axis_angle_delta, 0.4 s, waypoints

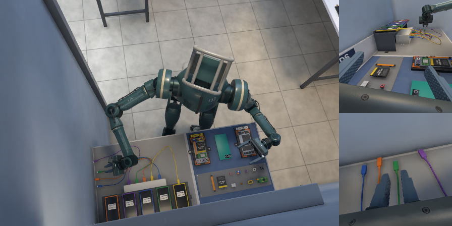R 532 -481 911, 23 -72 -65, -95 -32 1, 20. L 349 320 1000, 55 -83 -7, -80 -50 -35, 110. Base. Camera 690 -162 2515, -33 0 -94, -13 99 5

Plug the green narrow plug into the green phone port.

right position: 1.8 -4.9 -4.7; rotation: 0.05 0.04 -1.00 2.8
left position: 0.0 0.0 0.0
base: 0.0 0.0 0.0
